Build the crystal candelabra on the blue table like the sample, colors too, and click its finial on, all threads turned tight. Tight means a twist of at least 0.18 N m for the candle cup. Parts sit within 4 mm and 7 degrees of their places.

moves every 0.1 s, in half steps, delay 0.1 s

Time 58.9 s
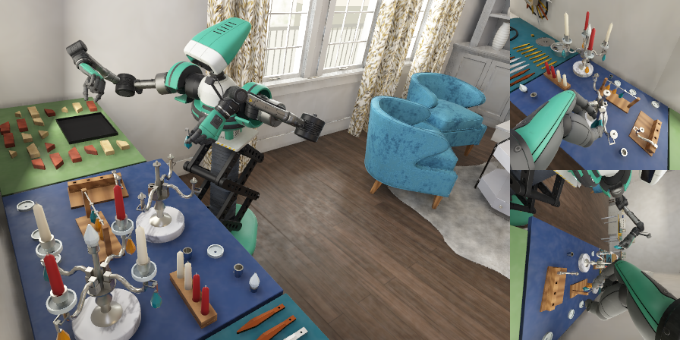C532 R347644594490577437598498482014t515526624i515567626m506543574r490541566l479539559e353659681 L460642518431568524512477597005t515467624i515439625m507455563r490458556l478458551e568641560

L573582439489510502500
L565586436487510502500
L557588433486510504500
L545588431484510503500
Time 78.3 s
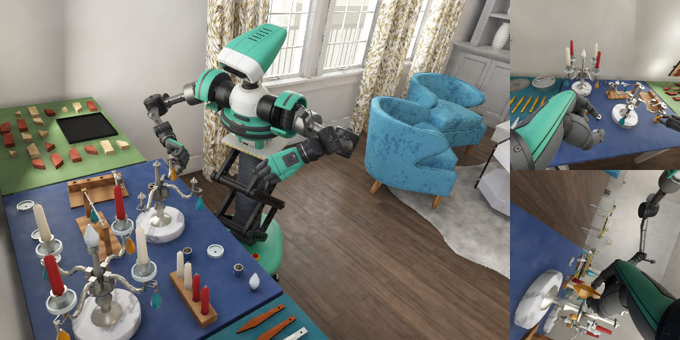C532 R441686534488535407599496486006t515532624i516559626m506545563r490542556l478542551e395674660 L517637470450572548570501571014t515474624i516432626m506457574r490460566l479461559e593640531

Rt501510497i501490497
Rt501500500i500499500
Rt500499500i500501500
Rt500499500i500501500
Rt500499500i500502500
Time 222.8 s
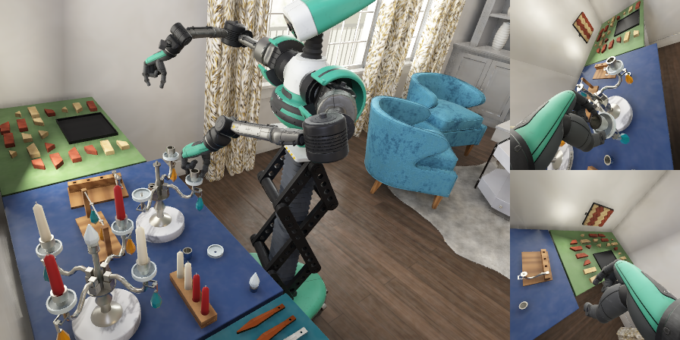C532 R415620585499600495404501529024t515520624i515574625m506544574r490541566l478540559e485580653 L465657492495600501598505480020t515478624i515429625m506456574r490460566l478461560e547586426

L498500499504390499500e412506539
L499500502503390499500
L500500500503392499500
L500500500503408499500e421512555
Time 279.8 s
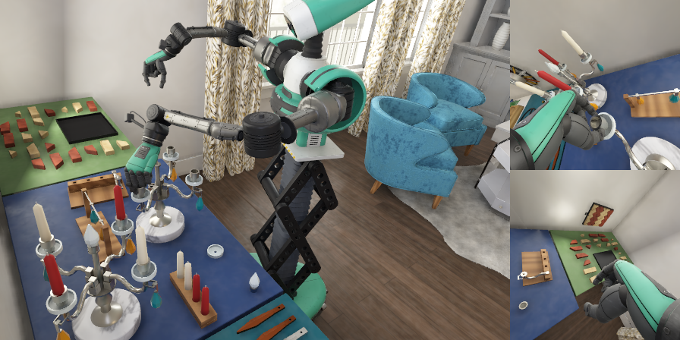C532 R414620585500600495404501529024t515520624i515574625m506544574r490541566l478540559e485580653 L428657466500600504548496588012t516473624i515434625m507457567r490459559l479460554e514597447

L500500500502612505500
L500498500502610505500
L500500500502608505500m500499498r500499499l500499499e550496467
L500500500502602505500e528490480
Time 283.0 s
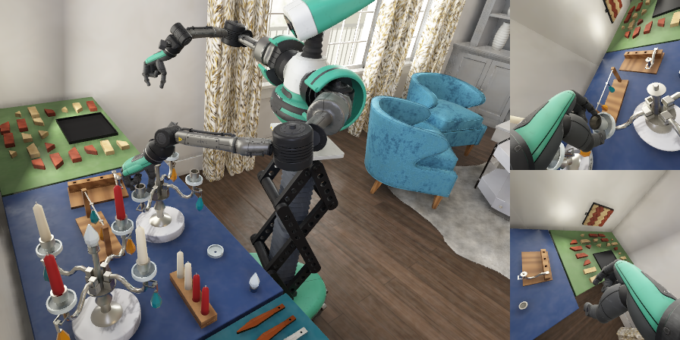C532 R414621585500600495404501529024t515520624i515574625m506544574r490541566l478540559e485580653 L429657465500600504600500499020t515478624i515428625m507457569r490459560l478460556e532596432

L500500500499392496500r500501505
L498500499498386495500r500500502l501500502
L498500499498384495500m499499501r500500502
L500500500496382494500e419506573
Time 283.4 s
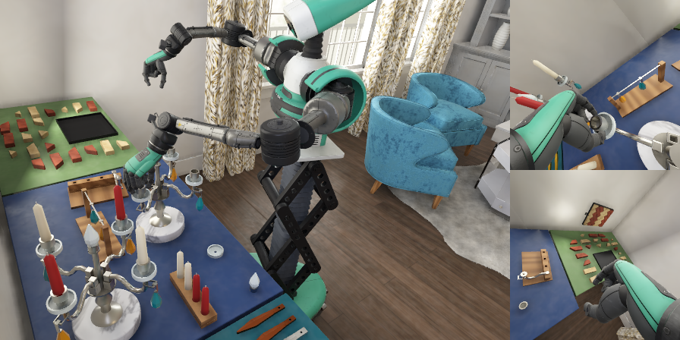C532 R415620585499600495404501529024t515520624i515574625m506544574r490541566l478540559e485580653 L429657465500600506575497566020t515478624i515428625m507457573r490460565l478460558e525596437

L502500501496394492500l500501501
L502498501498418495500m500500501
L504500501499448496500i500501500
hold
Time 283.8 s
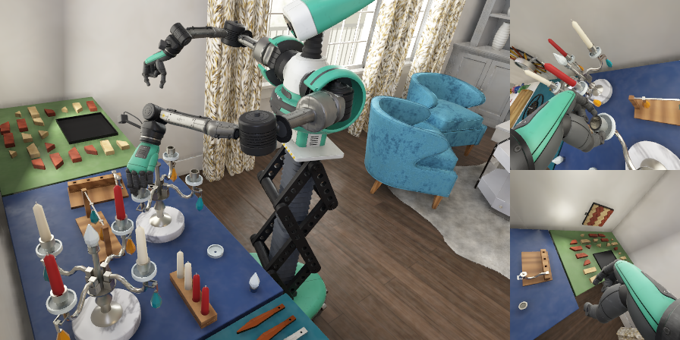C532 R414621585499600495404501529024t515520624i515574625m506544574r490541566l478540559e485580653 L429657465499600504519496598020t515478624i515428626m506457574r490460566l478461559e512598450

hold
hold
hold
Lt500498500i500503500
L497498501500502500500t500496500i500505500
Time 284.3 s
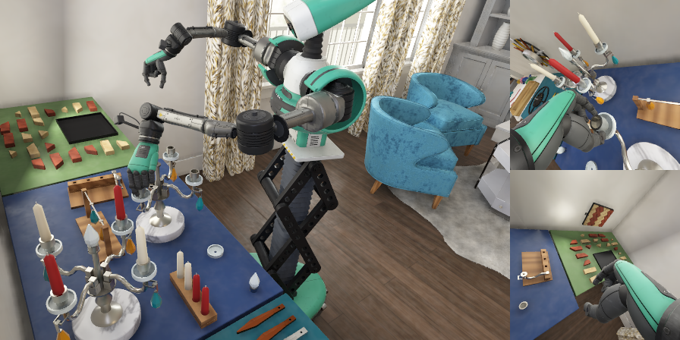C532 R414620585499600495404501529024t515520624i515574625m506544574r490541566l478540559e485580653 L429657466500600504514496599020t515478624i515429626m506457574r490460566l478461559e510598452

L497498501500504500500t500496500i500506500
L497498501500506500500t500496500i500506500
L500500500500506500500t500495499i500507498
L500500500500508500500t502482495i503519494m500500497r500500498l501500498
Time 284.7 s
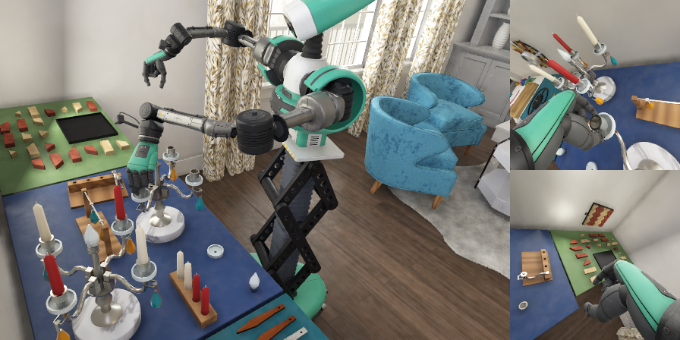C532 R414620585499600495404501529024t515520624i515574625m506544574r490541566l478540559e485580653 L429657466500600504516496599015t515475624i515432626m506457574r490460566l478461559e510598452

L502500501500514500500t503470489i505530487r500500497
L501500503500526500500t504466486i506532485m500500497r500500497l501499497
L500498500501542503500i504533485m500500497r500500497e524490468
L500498500501556503500i504533485m500500497r500500497l501500498
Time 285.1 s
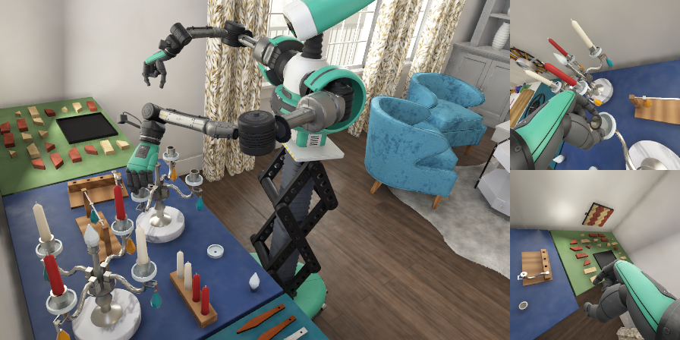C532 R414620585499600495404501529024t515520624i515574625m506544574r490541566l478540559e485580653 L429657466501600504526496597012t516472624i517435625m506457571r490460563l479461557e512598450

L502498501501568503500m500500497r500500497l500500498
L502500501501574503500m500500497r500500497l500500498
L500500500501568503500
L500500500501558503500m500500497r500499497l500499498e537494468
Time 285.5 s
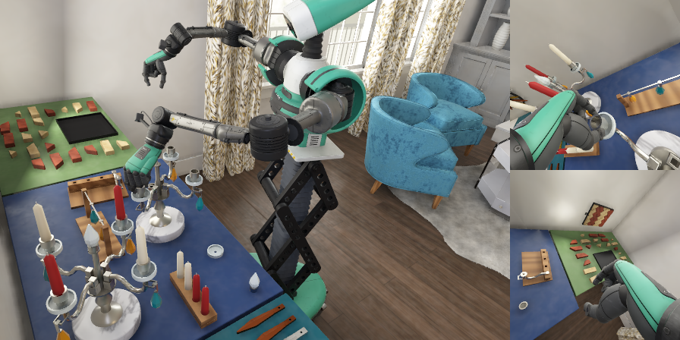C532 R414620585499600495404501529024t515520624i515574625m506544574r490541566l478540559e485580653 L428657466501600504565497576012t516472624i516434625m506456567r490460560l479460554e519597442

L500498500501544503500
L502498501501536503500
L500498500502530501500m500499498r500499499l500499498
L500500500502530501500
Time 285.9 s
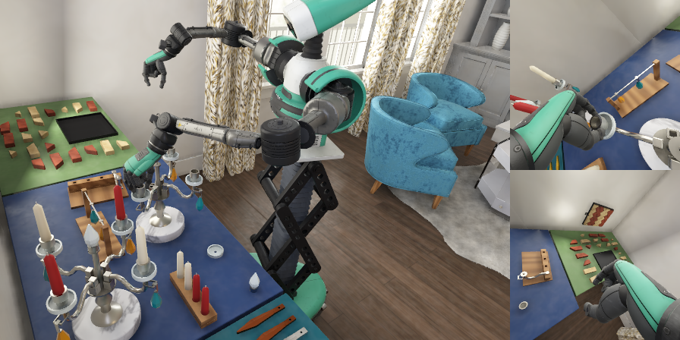C532 R414620585499600495404501529024t515520624i515574625m506544574r490541566l478540559e485580653 L428656466500600503586498550012t516472624i516434625m506456565r490459557l478459552e525596437

L500500500501530503500
L502500501501530503500r500499499
L502500501501530503500
L500498500502530501500
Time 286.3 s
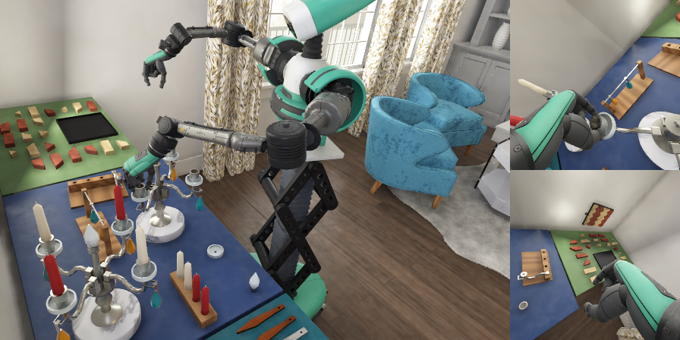C532 R414620585499600495404501529024t515520624i515574625m506544574r490541566l478540559e485580653 L428657466500600504595499532012t516472624i516434625m506455563r490458556l478458551e529597434

L500500500500530500500
L500500500500530500500
L500500500501530503500e508494494
L502498501501530503500
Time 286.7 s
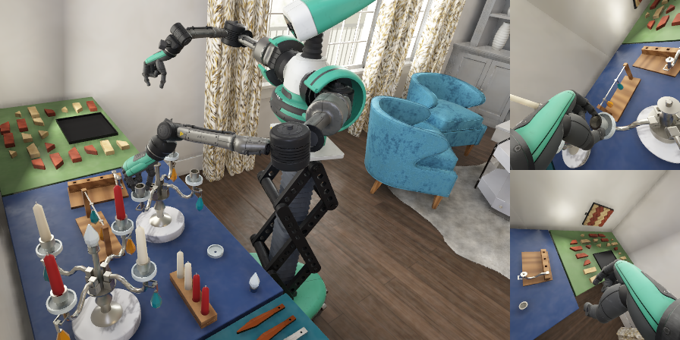C532 R414620585499600495404501529024t515520624i515574625m506544574r490541566l478540559e485580653 L428657466501600504599499511012t517472624i516434625m506455563r490458556l478458551e531597433

L502498501501530503500
L500500500500530500500t500468487r499499500
L500500500500530500500
L499500502500530500500
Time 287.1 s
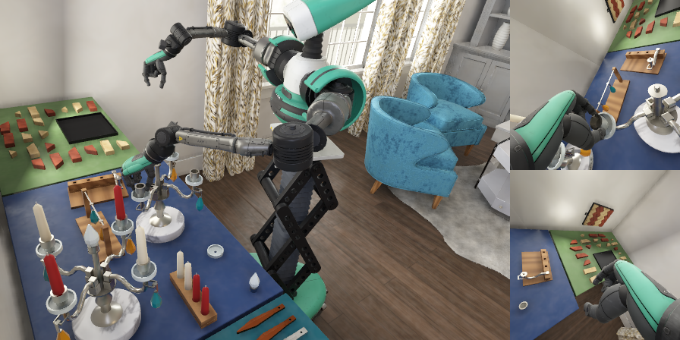C532 R414620585499600495404501529024t515520624i515574625m506544574r490541566l478540559e485580653 L428657465500600504600500491012t518472624i516434625m506455563r490457556l478458551e532597432

L502500501501530503500
L502500501501530503500
L503500499500532500500
L500500500500532500500
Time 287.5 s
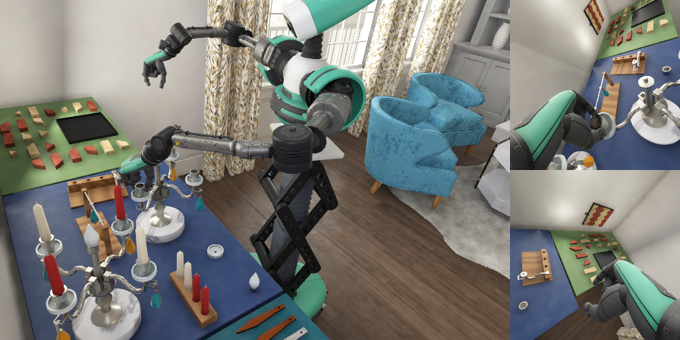C532 R414620585499600495404501529024t515520624i515574625m506544574r490541566l478540559e485580653 L428657466500600504596501471012t518472624i515434625m506455563r489457556l478458551e532598432

L499500502500532500500
L502500501501530503500t497468487
L502500501502524501500
L502500501500516500500
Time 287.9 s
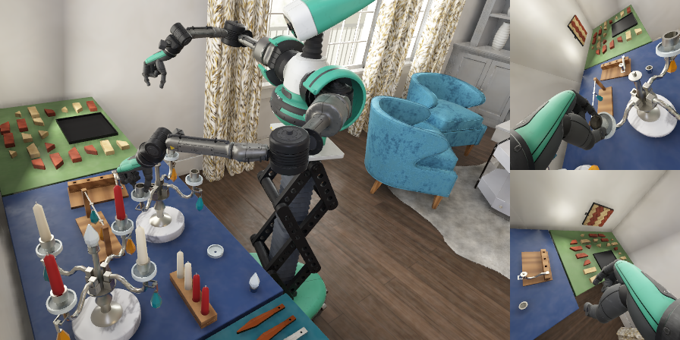C532 R414620585499600495404501529024t515520624i515574625m506544574r490541566l478540559e485580653 L428656466500600504587502451012t520472624i515435625m506455563r489457556l478458551e530600434

L502500501500512500500
L502500501500510500500
L502500501500510500500t495468486i506534484
L502500501500512500500
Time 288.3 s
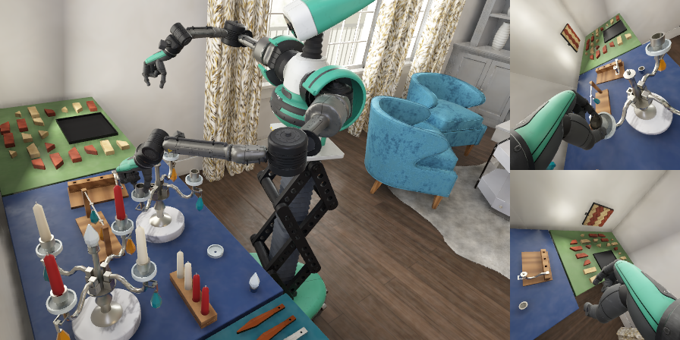C532 R414620585499600495404501529024t515520624i515574625m506544574r490541566l478540559e485580653 L428656466500600504583502444012t520472624i515435625m506455563r489457556l478458551e529601434

L502502501500512500500
L500498500500496500500
Lt494468486
hold
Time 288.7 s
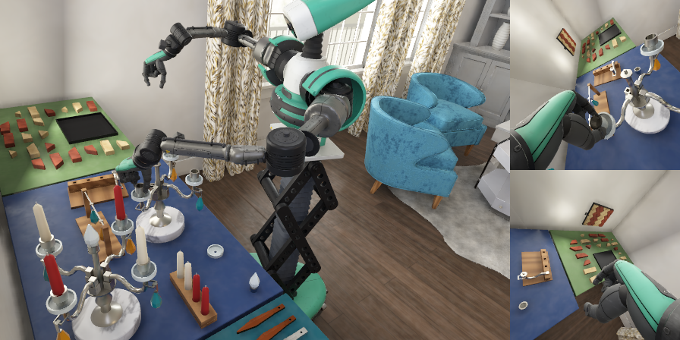C532 R414620585499600495404501529024t515520624i515574625m506544574r490541566l478540559e485580653 L428656466500600504581502441012t519472624i515434625m506455563r489457556l478458551e529602435

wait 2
Lt496482494i503520493
Lt499498500i500502500
Lt500501500i500499500
Lt500501500i501499500
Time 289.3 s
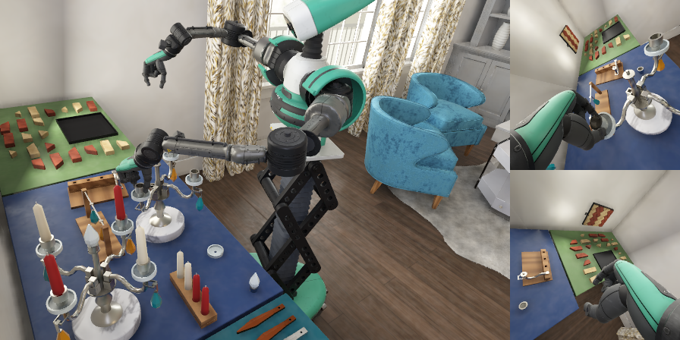C532 R414620585499600495404501529024t515520624i515574625m506544574r490541566l478540559e485580653 L428656466500600504582502443013t519473624i515434625m506455563r489457556l478458551e529601435

Lt499501500i500498500
Lt499502500i500498500
Lt498506500i500494500m500501504r500501502l500501501
Lt497506500i500496500m500500506r500502506l501502505
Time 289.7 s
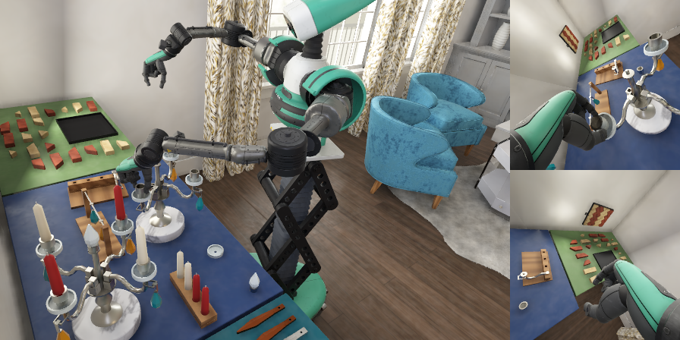C532 R414620585499600495404501529024t515520624i515574625m506544574r490541566l478540559e485580653 L428656465500600504582502443017t519476624i515431626m506455563r489457556l478458551e529601435

Lt497504500m500500506r500501504l501501504
Lt498501500m500500506r501503504l500500504
Lt499499500m500501505r501502504l500501504
Lm500500504l501501504
